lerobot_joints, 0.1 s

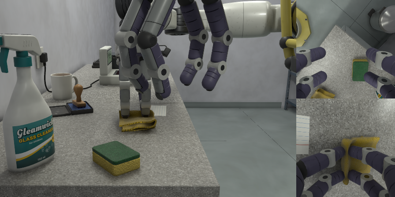R joints 88 14 -83 85 96 -75 -24, 703 121 37, -3 39 -92, -6 92 39, 4, tips 29 -13 234, 29 17 235, -29 16 235, -29 -14 234. L joints -46 124 59 107 -66 90 82, 619 451 192, 0 0 -100, 80 60 0, 85, tips 29 55 235, 29 -55 235, -29 -55 234, -29 55 234. Torso joints 567. Camera 677 996 291, -1 -97 -24, -100 1 0
{"right_j1.pos": 87.5, "right_j2.pos": 13.6, "right_j3.pos": -82.7, "right_j4.pos": 84.6, "right_j5.pos": 96.4, "right_j6.pos": -75.3, "right_j7.pos": -24.1, "right_grip.pos": 2, "right_thumb_x.pos": 29.3, "right_thumb_y.pos": -12.7, "right_thumb_z.pos": 233.8, "right_index_x.pos": 29.5, "right_index_y.pos": 17.4, "right_index_z.pos": 235.1, "right_middle_x.pos": -29.5, "right_middle_y.pos": 16.2, "right_middle_z.pos": 234.8, "right_ring_x.pos": -29.5, "right_ring_y.pos": -14.5, "right_ring_z.pos": 233.7, "left_j1.pos": -46.3, "left_j2.pos": 124.4, "left_j3.pos": 58.8, "left_j4.pos": 107.0, "left_j5.pos": -66.0, "left_j6.pos": 89.6, "left_j7.pos": 81.8, "left_grip.pos": 42, "left_thumb_x.pos": 29.4, "left_thumb_y.pos": 55.2, "left_thumb_z.pos": 234.7, "left_index_x.pos": 29.5, "left_index_y.pos": -55.1, "left_index_z.pos": 234.6, "left_middle_x.pos": -29.5, "left_middle_y.pos": -55.4, "left_middle_z.pos": 234.2, "left_ring_x.pos": -29.5, "left_ring_y.pos": 55.1, "left_ring_z.pos": 234.3, "t1.pos": 567.0}

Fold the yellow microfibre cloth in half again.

{"right_j1.pos": 87.5, "right_j2.pos": 13.7, "right_j3.pos": -82.7, "right_j4.pos": 84.7, "right_j5.pos": 96.3, "right_j6.pos": -75.3, "right_j7.pos": -24.1, "right_grip.pos": 10, "right_thumb_x.pos": 29.3, "right_thumb_y.pos": -24.7, "right_thumb_z.pos": 234.8, "right_index_x.pos": 29.5, "right_index_y.pos": 24.4, "right_index_z.pos": 235.1, "right_middle_x.pos": -29.5, "right_middle_y.pos": 24.2, "right_middle_z.pos": 234.8, "right_ring_x.pos": -29.5, "right_ring_y.pos": -24.5, "right_ring_z.pos": 234.7, "left_j1.pos": -46.3, "left_j2.pos": 124.4, "left_j3.pos": 58.8, "left_j4.pos": 106.9, "left_j5.pos": -66.0, "left_j6.pos": 89.6, "left_j7.pos": 81.8, "left_grip.pos": 42, "left_thumb_x.pos": 29.4, "left_thumb_y.pos": 55.0, "left_thumb_z.pos": 234.7, "left_index_x.pos": 29.5, "left_index_y.pos": -55.8, "left_index_z.pos": 234.6, "left_middle_x.pos": -29.5, "left_middle_y.pos": -55.7, "left_middle_z.pos": 234.2, "left_ring_x.pos": -29.5, "left_ring_y.pos": 55.8, "left_ring_z.pos": 234.3, "t1.pos": 567.0}
